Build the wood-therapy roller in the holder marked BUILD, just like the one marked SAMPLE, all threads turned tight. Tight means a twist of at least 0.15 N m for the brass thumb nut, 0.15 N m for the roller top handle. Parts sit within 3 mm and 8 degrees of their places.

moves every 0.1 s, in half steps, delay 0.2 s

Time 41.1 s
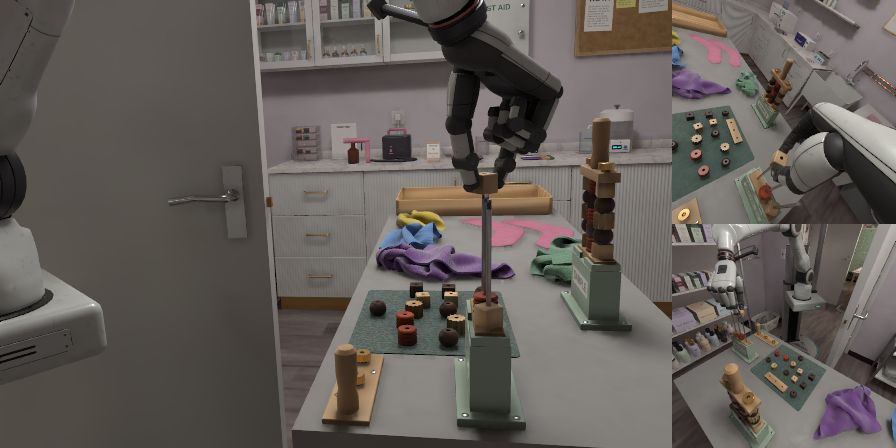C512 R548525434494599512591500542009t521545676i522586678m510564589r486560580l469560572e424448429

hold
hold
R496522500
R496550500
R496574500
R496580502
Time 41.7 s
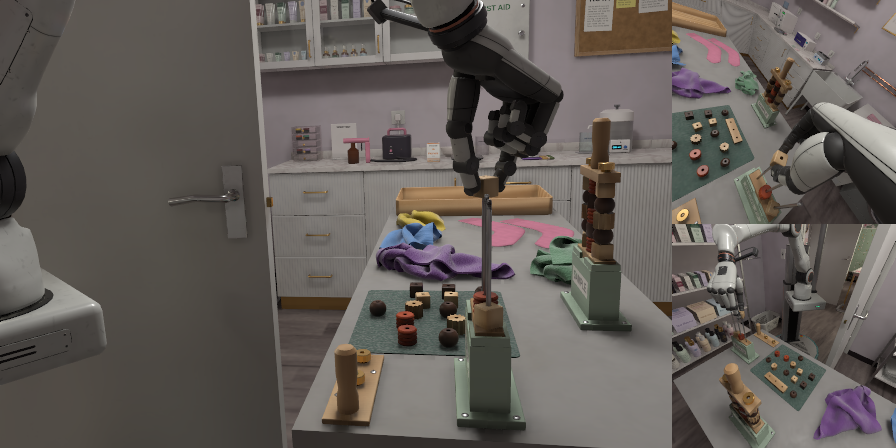C512 R549529434494599512591500542009t521545676i522587678m510564589r486560580l469560572e425449429

R496580500
R496572500
R496558500
R496546500
R496532500
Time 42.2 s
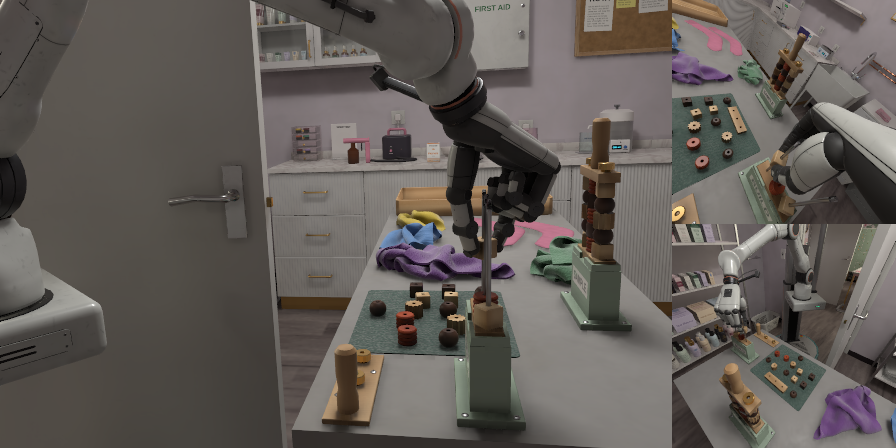C512 R549550434494599512591500542009t521545676i522587678m510564589r486560580l469560572e430453428

R496518500
R496506500
hold
R498498500
hold
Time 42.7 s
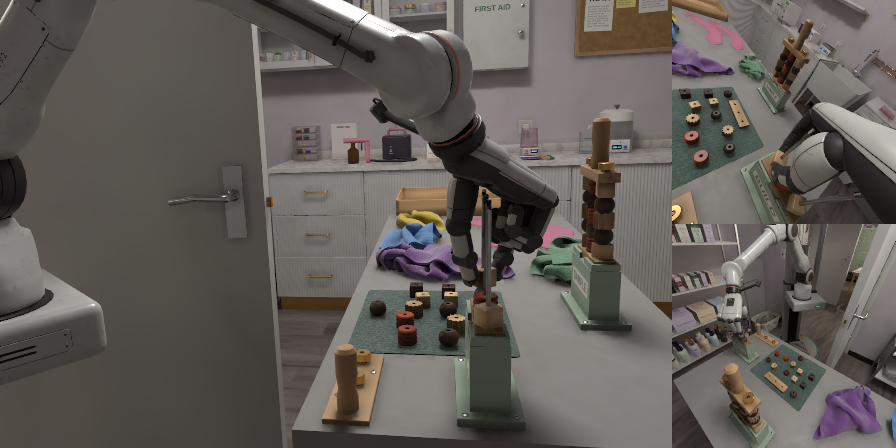C512 R549557434494599512591500542009t521545676i522587678m510564589r486560580l469560572e431454428

Rt502510498i502489497
R496500500t501503499i501496499
R496502500t500499500i500501500
R498502500
R498494500t500498500i500502500
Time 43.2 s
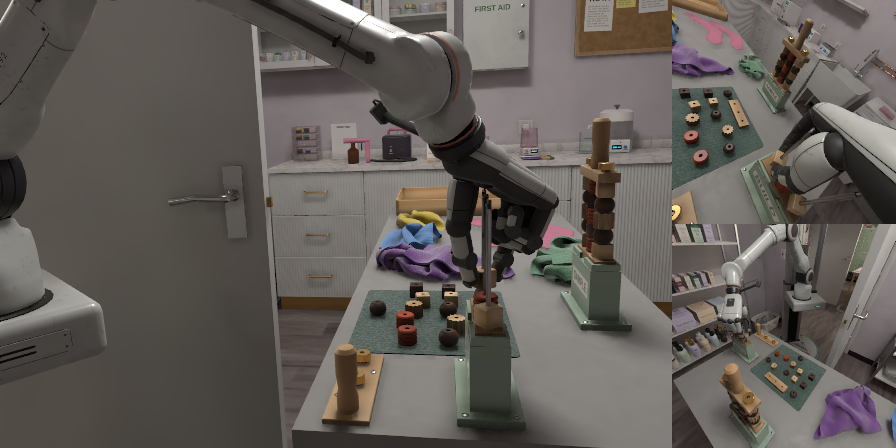C512 R549557434494599512591500542011t521544676i522588678m510564589r486560580l469560572e431454428

R498464500t500498500i500502500
R498430500t500494500i499507500m500499502r500499502l500499502
R498404500t500492500i499509500m500501505r500498506
R498394500m499500507r500498505l501497507
R498388500m500496508r500498510l502496506
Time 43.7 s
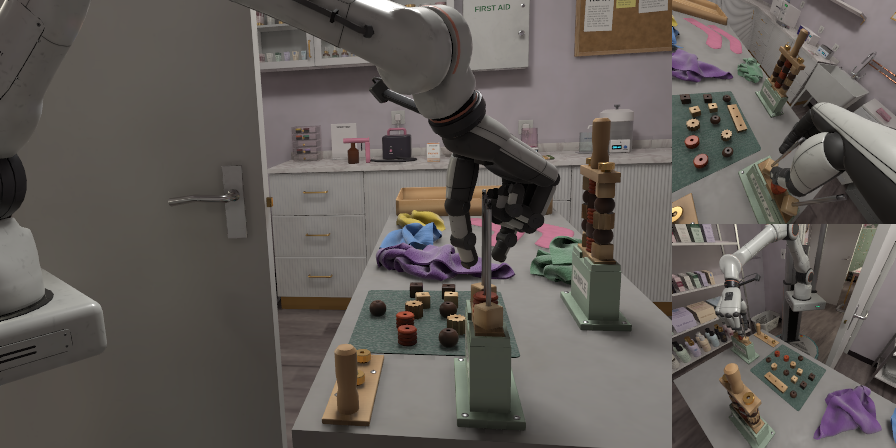C512 R549545434494599512591500542020t521538676i521595678m510564592r486559582l468559574e428451428

R498390506m499498509r500499507l501498507
R503406526m500499507r500499506l501499505
R511430553m500502505r500500503l500501504
R517466581500498502500m500500503l501500503
R520496601500496500500
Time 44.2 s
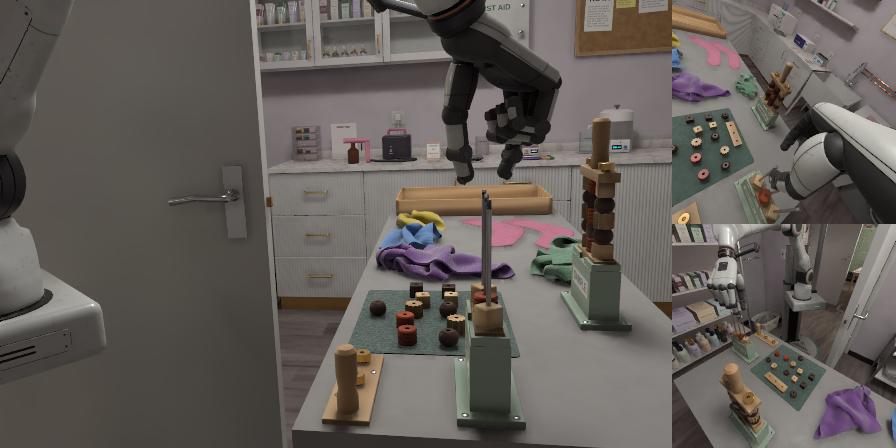C512 R550519439494599512591500542025t521534676i521599678m509562603r486557593l470555583e424448431

R522522603
R519540597502498500500m500500501
R517560589502496500500
R517572581
R514578575
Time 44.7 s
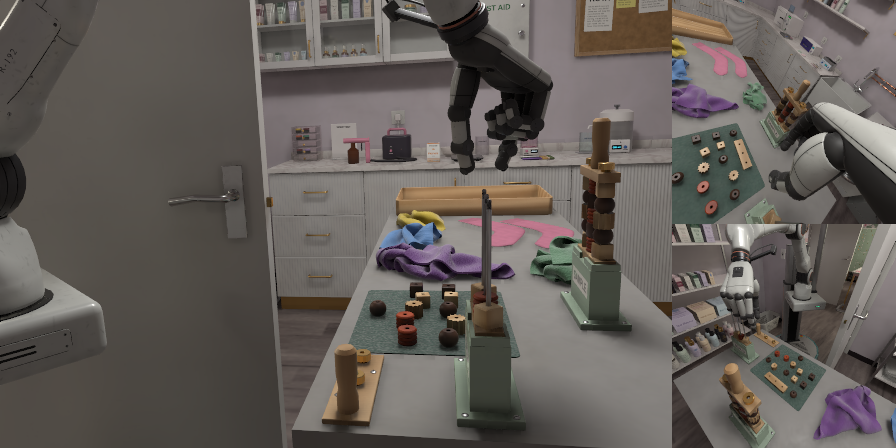C512 R556526466493599512589501545025t521534676i521599678m509561605r486557593l470555585e431452439

R512580573502498496500
R512582575
R514580573502498498500
R514580573500498498500
R514582573500498498500
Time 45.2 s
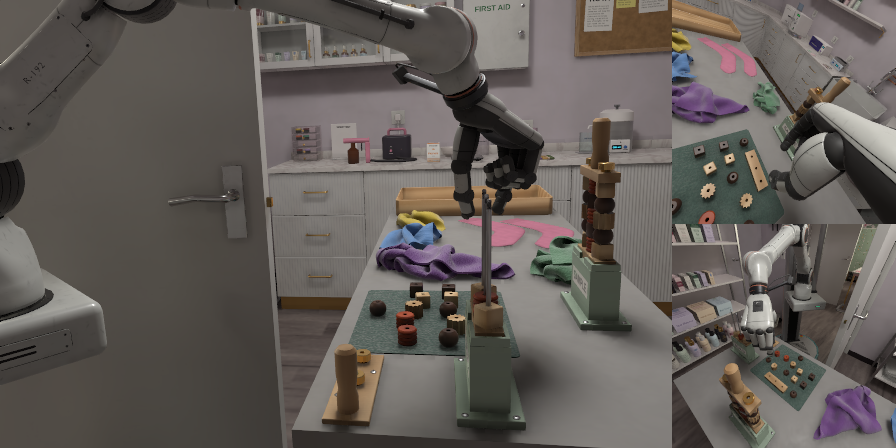C512 R561548486493599512588501547025t521534676i521599678m509561605r486557593l470555585e439461447

R514580573
R514580571502498498500
R514578571
R514574567502498496500
R511566551
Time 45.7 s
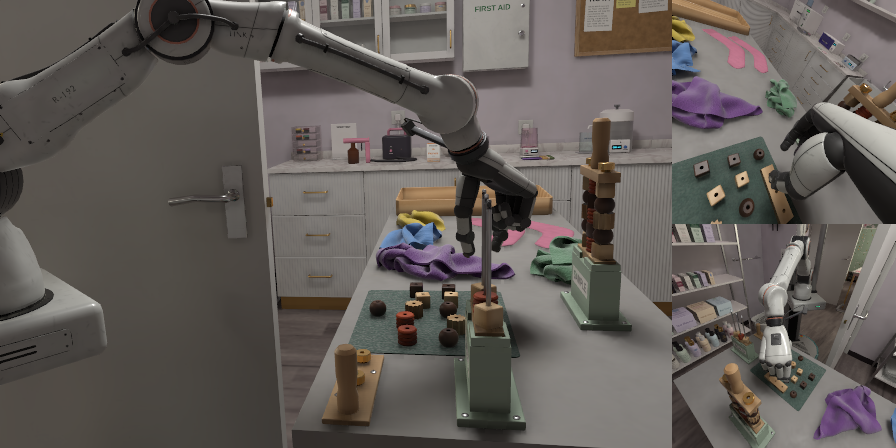C512 R566570506492599512587502549025t521534676i521599678m509561605r486557593l470555585e449475457

R506556532
R503538514502500498500
R500522504
R498510498
R498508498
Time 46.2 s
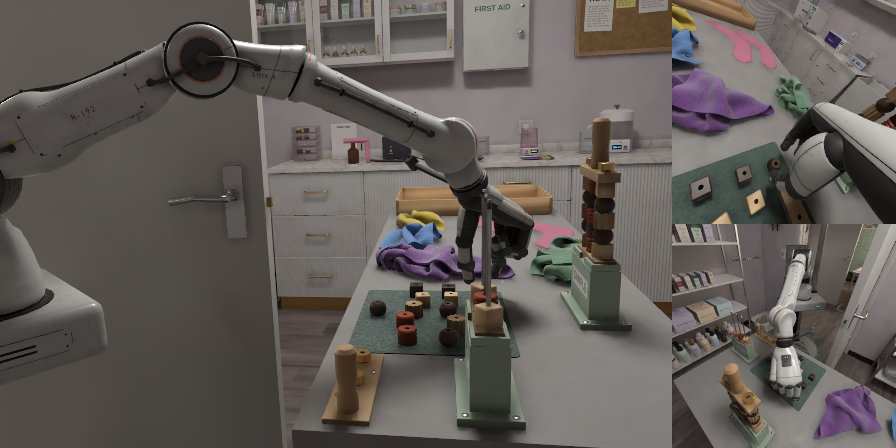C512 R568583515492599512587501550025t521534676i521599678m509561605r486557593l470555585e453485461

hold
hold
hold
R496498498
hold
R498506498
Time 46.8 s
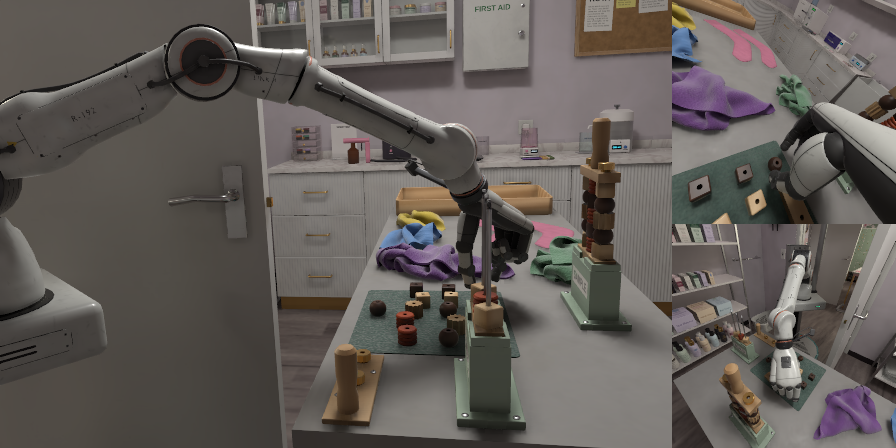C512 R568584515493599512587500550025t521534676i521599678m509561605r486557593l470555585e453485461

R500520498
R500530498
R498530498
R498518500
hold
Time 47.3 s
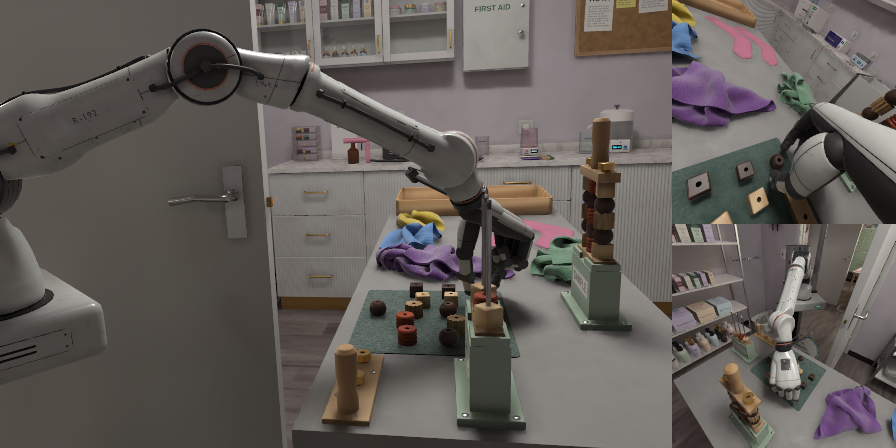C512 R568590514493599512587500550025t521534676i521599678m509561605r486557593l470555585e454488461

R498500500
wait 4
R498496498
hold
hold
hold
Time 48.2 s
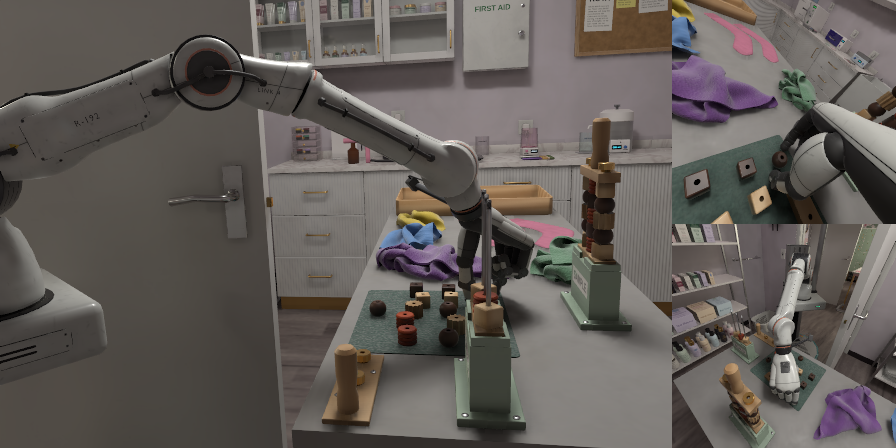C512 R569591514493599512587500550025t521534676i521599678m509561605r486557593l470555585e454488461

Rt500505500i500493499
Rt500510501i500488500
Rt500507501i500492500
Rt500504499i500496499m500500499l500500499
Rt501508497i502491497m500500496r500501496l500501497
Rt501514496i502486496m500499495r500500496l501500496
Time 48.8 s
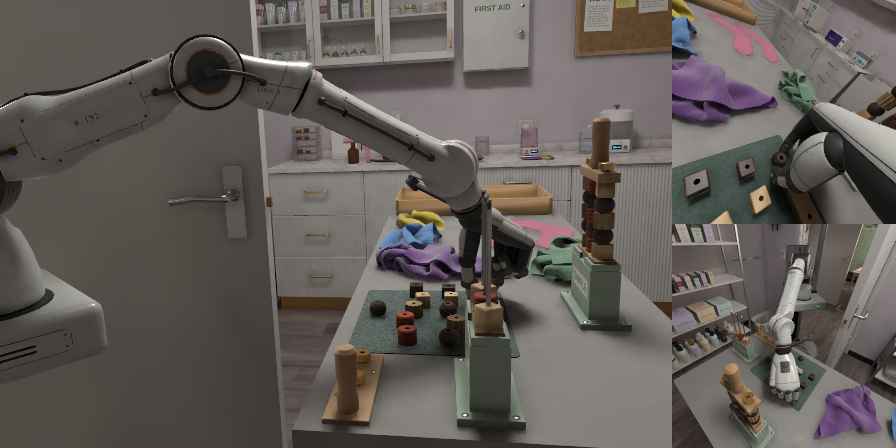C512 R569591514493599512587500550014t521541677i521591678m509561605r486557593l470555584e454488461

R498480498m500500495r500500496l501501496
R498448498t501514497m500500495r500500496l501501496
R499424480i502487496m500500495r500500496
R499420450m500500496r500501496l500501497
R500424428500502500500m500500496r499501496l500501497
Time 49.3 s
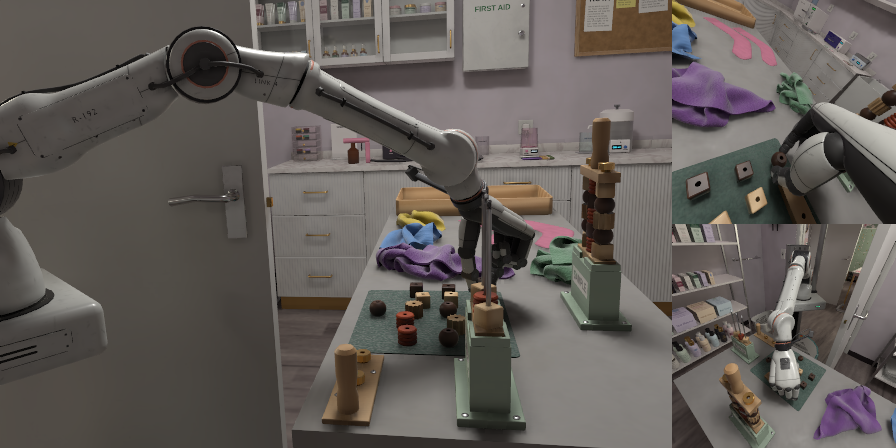C512 R569582512493599512587500550012t521542676i522589678m509562597r486557587l470557578e452483460

R502426420t502514496m500500496r499501496l500501497
R499426418500502502500m500500496r499501496l500501497
R499426418m500501496r500501497l500501497
R500426420498502502500
R500426420m500502498r500502498
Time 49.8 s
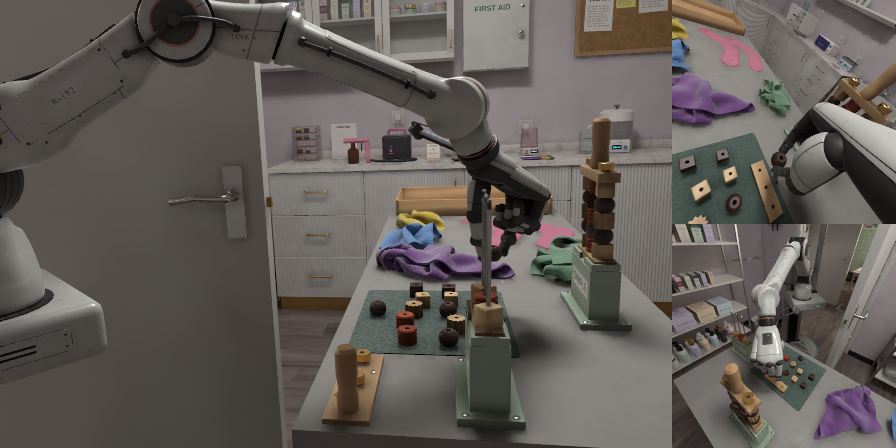C512 R569562492494599513588499548012t521543676i522589678m510562591r486559581l469559574e447471450

R499424418498502502500
R499426418500502502500
R499426418
R499426418500502500500
R502424420
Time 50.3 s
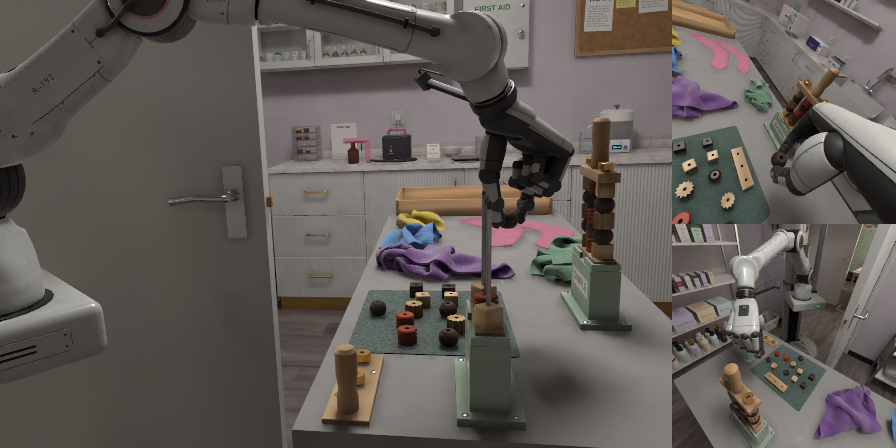C512 R569542470494599513589499546013t521543676i522589678m510564589r486560580l469559572e443465441

R500424420498502502500
R495428418498502502500
R489432416
R479442413500502500500
R465452412
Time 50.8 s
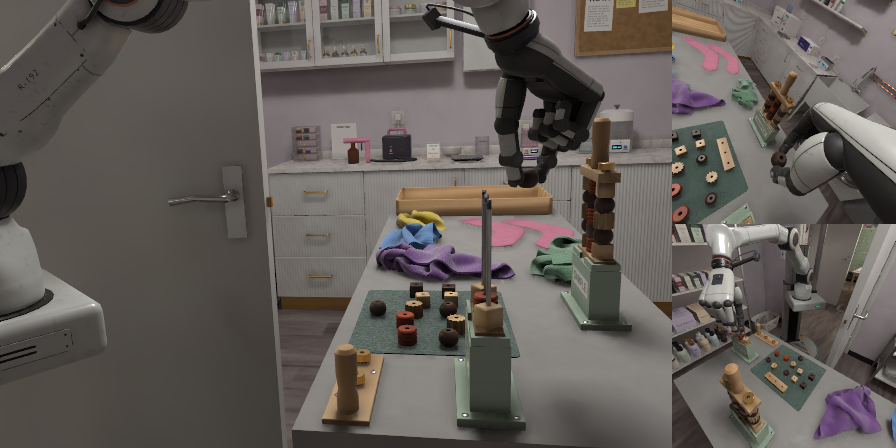C512 R568523447494599512589499545013t521543676i522589678m510564589r486560580l469559572e441463432

R449466413500502502500
R437480415
R429492420500502502500
R428496424
R441506439
